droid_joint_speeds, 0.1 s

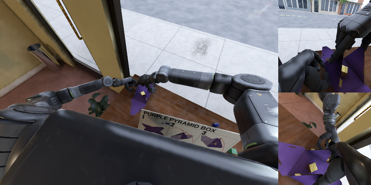R joints 73 18 -101 93 73 -37 -1, 396 79 92, 0 0 -100, 20 98 0, 71, tips 15 -12 123, 15 104 124, 7 44 74, -10 40 66, -21 39 59. L joints 21 51 -53 95 94 -23 2, 411 145 41, -14 -67 -73, -96 26 -6, 9, tips 18 -30 107, 18 -64 108, 6 -44 74, -10 -40 66, -21 -39 60. Torso joints 390. Base. Head 15 61. Camera 55 18 664, 46 12 -88, 25 -97 0

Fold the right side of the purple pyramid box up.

[0.01, 0.03, 0.01, 0.05, -0.01, -0.01, 0.03, 0.28, 0.000, 0.000, 0.000, 0.000, -0.030, 0.003, 0.000, 0.000, 0.000, 0.000, 0.000, 0.000, 0.000, 0.000, 0.000, 0.21, -0.22, 0.08, -0.28, 0.12, -0.29, -0.81, 0.90, 0.000, 0.011, -0.010, 0.002, -0.013, 0.001, 0.000, 0.000, 0.000, 0.000, 0.000, 0.000, 0.000, 0.000, 0.000, 0.000, 0.000, 0.000, 0.00, 0.00, 0.00]
